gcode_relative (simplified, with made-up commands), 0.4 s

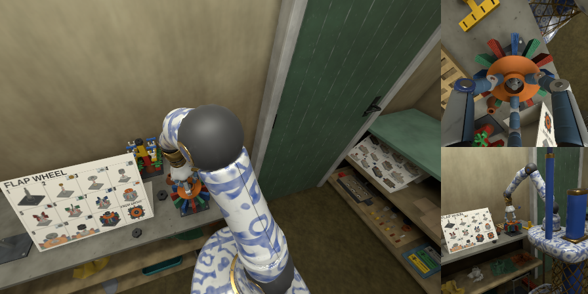R 419 142 127, -8 -9 -99, -49 87 -4, 42, tips 0 -29 145, 24 14 145, -25 15 145. Base. Camera 17 127 747, 67 -21 -72, -30 -96 0

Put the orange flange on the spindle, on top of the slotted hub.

G91 G1 X-1.6 Y-3.6 Z-2.0 A1.6 B-0.8 C-0.2 S27.5
